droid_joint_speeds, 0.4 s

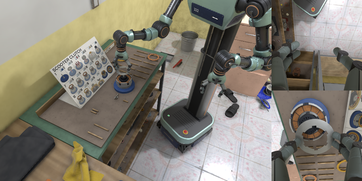R joints 31 -2 73 -2 -104 63, 578 -225 143, 0 -1 -100, 46 -89 1, 72, tips 0 -47 146, 12 43 147, -12 43 147. L joints -21 21 136 21 -112 -43, 289 278 159, 0 0 -100, -51 86 -1, 78, tips 0 48 145, 12 -47 147, -12 -47 147. Torso joints 891. Base. Camera 1068 651 940, -39 -58 -71, -82 57 -1

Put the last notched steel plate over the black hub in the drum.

[0.13, -0.13, -0.24, -0.11, 0.11, 0.06, 0.54, 0.000, 0.000, 0.000, 0.000, 0.000, 0.000, 0.000, 0.000, 0.000, 0.00, 0.00, 0.00, 0.00, 0.00, 0.00, 0.38, 0.000, 0.000, 0.000, 0.000, 0.000, 0.000, 0.000, 0.000, 0.000, 0.000, 0.000, 0.000, 0.000]
